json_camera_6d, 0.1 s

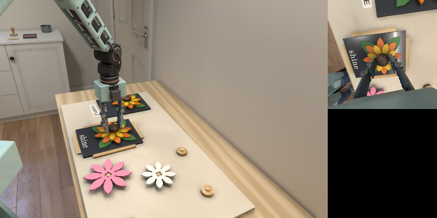R -195 60 882, -6 86 51, 82 -25 51, 43. Base. Camera 574, 6 -86 -50
{"arm": {"position": [-0.195, 0.060, 0.882], "rotation": [-0.568, -0.446, 0.692, 0.821, -0.251, 0.513], "gripper": 0.043}, "base": [0.000, 0.000, 0.000]}

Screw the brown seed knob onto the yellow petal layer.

{"arm": {"position": [-0.194, 0.060, 0.882], "rotation": [-0.151, -0.514, 0.845, 0.988, -0.040, 0.152], "gripper": 0.033}, "base": [0.000, 0.000, 0.000]}
